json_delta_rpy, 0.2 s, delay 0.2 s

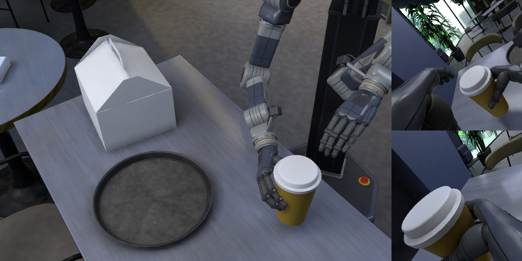R 600 -38 141, 34 87 -35, 93 -37 0, 90, tips 15 -8 124, 21 98 124, 4 97 125, -13 94 121, -28 89 109. L 518 36 258, 36 -14 -92, -86 34 -39, 96, tips 15 21 118, 21 -115 119, 4 -115 120, -13 -116 116, -28 -111 97. Camera 1340 39 1044, -66 -30 -69, -36 93 -6

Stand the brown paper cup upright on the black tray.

{"right": {"grip": 0.78}}
